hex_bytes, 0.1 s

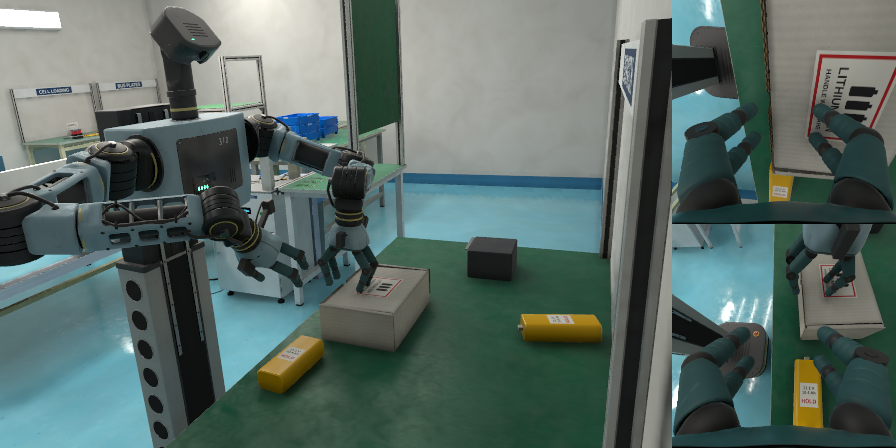R -132 370 949, 30 72 63, 89 1 -45, 69, tips 19 -43 131, 19 42 131, -19 42 131, -19 -43 131. L -5 448 1067, -8 100 4, 89 9 -44, 56, tips 18 38 130, 19 -35 131, -19 -35 131, -19 37 130. Base. Camera 543, -2 29 96, 100 7 0

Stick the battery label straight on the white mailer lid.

8057FF80380080080062B8008008008008008008008008008008008008547FE7FE8008008008A98008008008007E78008007E780180080D7FC800800800
